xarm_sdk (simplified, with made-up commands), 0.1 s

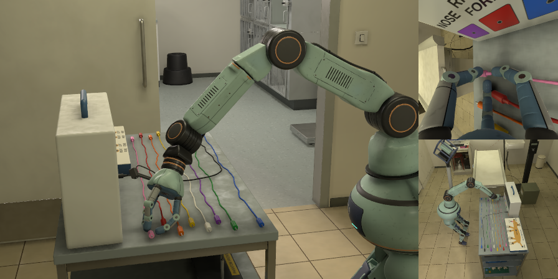R 623 275 17, 29 63 -72, -31 -65 -69, 20, tips 0 -20 146, 15 7 145, -16 7 145. Base. Camera 445 1472 621, 3 -95 -30, -100 -2 -1
arm.set_servo_cartesian([623.2, 275.0, 16.5, -136.0, 0.5, -25.4])
arm.set_gripper_position(119)
arm.move_thumb(0.0, -19.7, 146.5)
arm.move_index(15.4, 6.6, 145.2)
arm.move_middle(-16.1, 6.8, 145.5)
base.move(0.0, 0.0, 0.0)

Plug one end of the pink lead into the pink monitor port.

arm.set_servo_cartesian([623.3, 275.8, 12.8, -136.1, 0.6, -25.4])
arm.set_gripper_position(150)
arm.move_index(17.6, 11.7, 147.3)
arm.move_middle(-17.3, 11.0, 147.5)
